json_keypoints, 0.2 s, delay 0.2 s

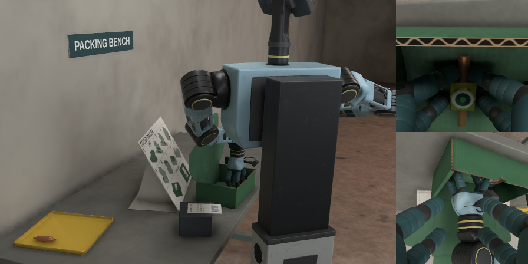R 454 -208 972, 16 72 -67, -97 24 2, 35, tips 19 -26 131, 19 26 131, -19 25 131, -19 -25 131. L 471 -56 801, 0 0 -100, -76 65 0, 6, tips 19 13 129, 19 -10 129, -19 -23 131, -19 25 131. Base. Camera -1135 599 1493, 92 -28 -26, -29 -96 2
{"right": {"points": [433.8, -293.9, 1052.5, 480.2, -214.2, 971.0, 426.9, -200.8, 972.2], "thumb": [18.6, -25.6, 131.2], "index": [18.6, 25.5, 131.1], "middle": [-18.6, 25.3, 131.3], "ring": [-18.6, -25.1, 130.9]}, "left": {"points": [471.8, -55.4, 921.0, 461.3, -47.0, 801.0, 481.3, -64.2, 801.0], "thumb": [18.7, 12.5, 128.5], "index": [18.6, -10.0, 129.0], "middle": [-18.6, -23.0, 130.9], "ring": [-18.6, 24.8, 131.2]}, "base": [0.0, 0.0, 0.000]}

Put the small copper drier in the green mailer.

{"right": {"points": [434.0, -293.9, 1052.6, 480.4, -214.3, 971.0, 427.1, -201.0, 972.2], "thumb": [18.6, -25.5, 130.4], "index": [18.6, 25.6, 130.8], "middle": [-18.6, 24.8, 130.7], "ring": [-18.6, -25.2, 130.6]}, "left": {"points": [472.1, -55.0, 994.3, 442.1, -29.8, 874.3, 501.4, -80.7, 874.2], "thumb": [18.7, 37.1, 130.6], "index": [18.6, -36.4, 130.9], "middle": [-18.6, -36.8, 130.9], "ring": [-18.6, 36.5, 131.2]}, "base": [0.1, -0.2, 0.000]}
